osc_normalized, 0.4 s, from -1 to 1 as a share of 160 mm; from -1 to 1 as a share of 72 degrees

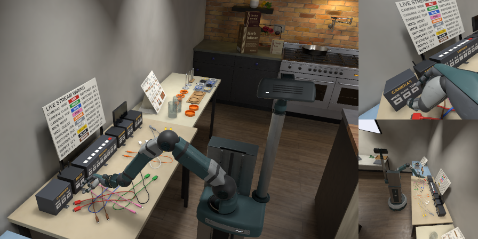R 172 -711 980, 64 -62 -45, -69 -72 0, 22, tips 15 21 124, 16 72 125, 6 43 74. Base. Camera 1120 121 2043, -83 -28 -48, -33 94 3

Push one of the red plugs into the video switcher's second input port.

[0.003, -0.003, 0.001, 0.000, 0.000, 0.000, 0.54, 0.000, 0.000, 0.000, 0.000, 0.000, 0.000, 0.000, 0.000, 0.000, 0.095, 0.000, 0.009]
